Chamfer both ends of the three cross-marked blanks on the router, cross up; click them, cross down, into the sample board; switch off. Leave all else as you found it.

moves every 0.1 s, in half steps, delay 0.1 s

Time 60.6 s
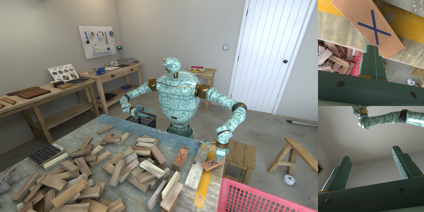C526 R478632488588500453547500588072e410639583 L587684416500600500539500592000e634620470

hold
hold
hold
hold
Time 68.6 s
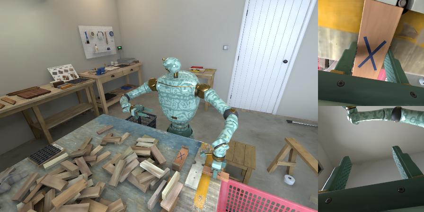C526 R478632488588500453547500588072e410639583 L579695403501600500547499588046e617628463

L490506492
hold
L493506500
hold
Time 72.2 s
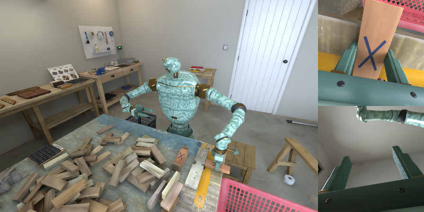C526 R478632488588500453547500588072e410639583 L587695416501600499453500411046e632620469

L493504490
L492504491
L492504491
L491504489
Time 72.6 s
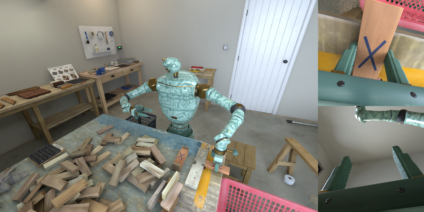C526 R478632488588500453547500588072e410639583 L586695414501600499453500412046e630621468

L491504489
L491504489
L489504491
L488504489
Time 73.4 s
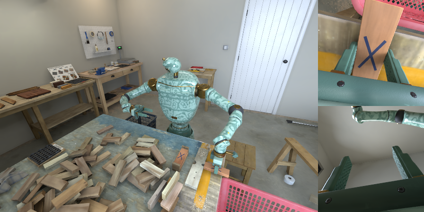C526 R478632488588500453547500588072e410639583 L584695410501600499453500412046e626622466

L489504491
L489504488
L488504489
L489504491
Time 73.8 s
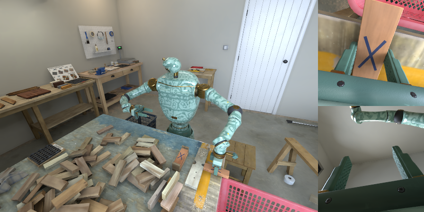C526 R478632488588500453547500588072e410639583 L583695408501600499453500412046e624622465

L489504491
L489504488
L488502489
L489502491
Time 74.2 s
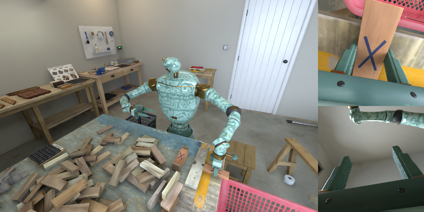C526 R478632488588500453547500588072e410639583 L581695405501600499453500412046e621623463

L489502491
L488504489
L488502489499500503500
L488502489
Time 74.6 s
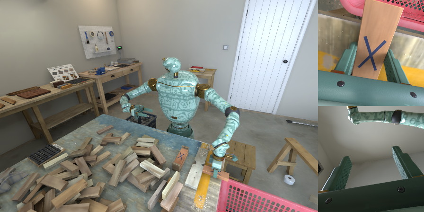C526 R478632488588500453547500588072e410639583 L580695403501600499453500412046e619623462

L488502489
L490502492
hold
hold
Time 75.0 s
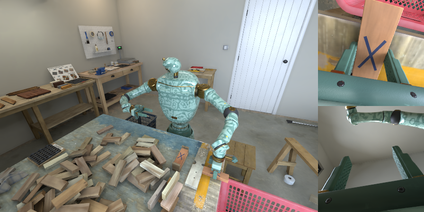C526 R478632488588500453547500588072e410639583 L579695401501600499453500412046e616623461

hold
L498482497
L502458496502500503500
L498436504506500508500
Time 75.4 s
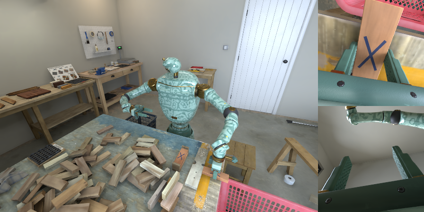C526 R478632488588500453547500588072e410639583 L579695401501600499453500412046e616623461

L488426515508500512500
L476412526509500518500
L464400536514502524500
L447400554518502531500
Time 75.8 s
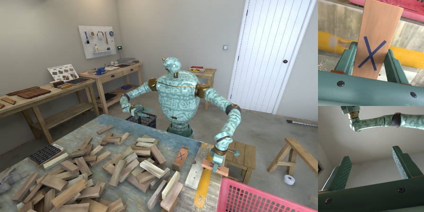C526 R478632488588500453547500588072e410639583 L576679403492600503454499411046e620617462

L433410569522502536500
L419426581524502539500
L406440589526502545500
L400454598527500547500
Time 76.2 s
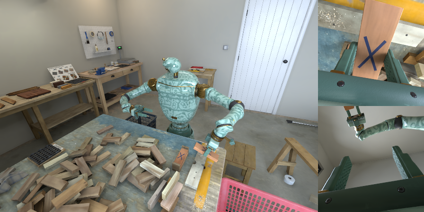C526 R478632488588500453547500588072e410639583 L562661416468593516453499412046e625613464

L396460603528500549500
L394466607528502549500
L394472607529502550500
L394476604529502550500e501534504
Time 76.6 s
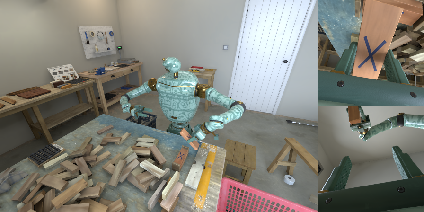C526 R478632488588500453547500588072e410639583 L540652437439573532453499412046e629617467

L394476604528500549500
L394476604528500549500
L398476602528500549500e467580505
L404478598526500545500e453610517
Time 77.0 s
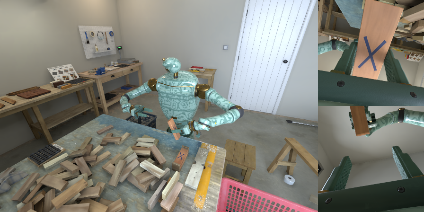C526 R478632488588500453547500588072e410639583 L517648458419540543453500412046e627625467

L413480589523500542500e446620527
L433482569519500535500e452594525
L455488547514498524500e462566523
L478492524506498513500
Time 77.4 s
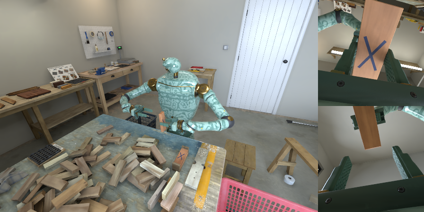C526 R478632488588500453547500588072e410639583 L499644476412508547452500412046e616646470

L494496509
hold
hold
hold
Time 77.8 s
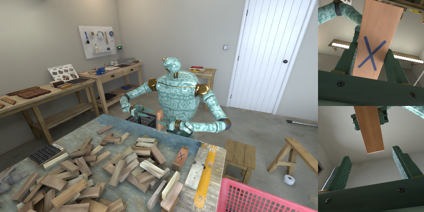C526 R478632488588500453547500588072e410639583 L496643479412501547453500412046e614651472

hold
L499500503
hold
hold
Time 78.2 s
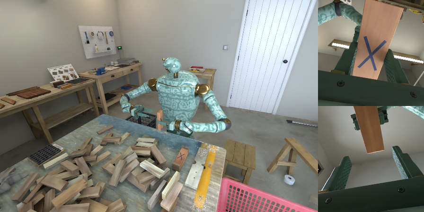C526 R478632488588500453547500588072e410639583 L496643479412501547453500412046e614651472

hold
hold
hold
hold
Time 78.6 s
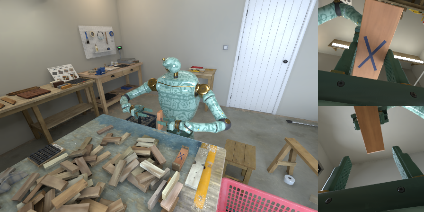C526 R478632488588500453547500588072e410639583 L496643479412501547453500412046e614651472

R517502493e507512488
R536506486e513526477
R553510479e521538467
R560512474e527542461
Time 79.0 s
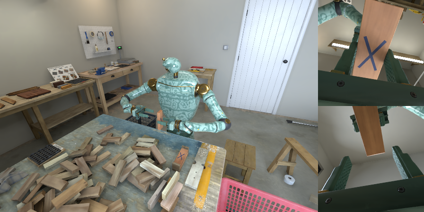C526 R482633486588500453547500588072e412641581 L496643479412502547453500412046e614651472

R557508477e527536461
R546504479e518520466
R537500483e513508472
R527500487
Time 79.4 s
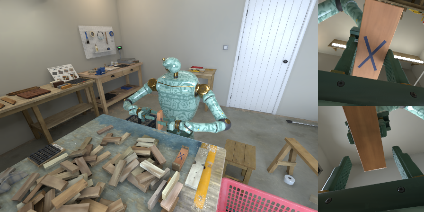C526 R493635481588500453547500588072e417648572 L496643479412501547453500412046e614651472

R516498492
R508500497
hold
hold
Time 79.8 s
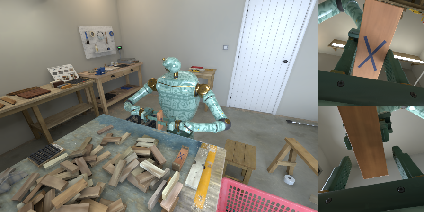C526 R497635479588500453547500588072e418649569 L496643479412501547453500412046e614651472

R500498500498500501460
R500498500498500501460
R501498502500500500460
R501500502500500500490
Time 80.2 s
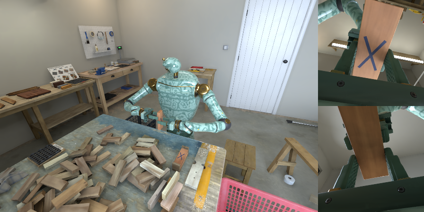C526 R497635479588500453547501588046e418649569 L496643479412501547453500412046e614651472

R501500502500500500490
R501500502500500500490
hold
hold
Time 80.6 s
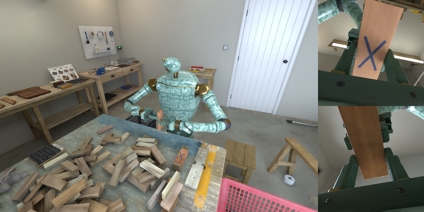C526 R497635479588500453547500588046e418649569 L496643479412501547453500412046e614651472

hold
hold
hold
hold
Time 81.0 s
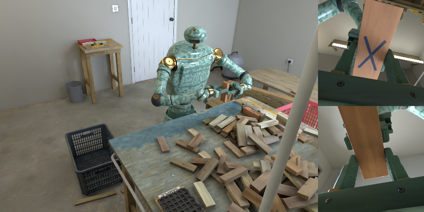C529 R616673628587500550450500587046e498687608 L615681626413502450550500413046e684689723

hold
L500498500500500500531
hold
hold
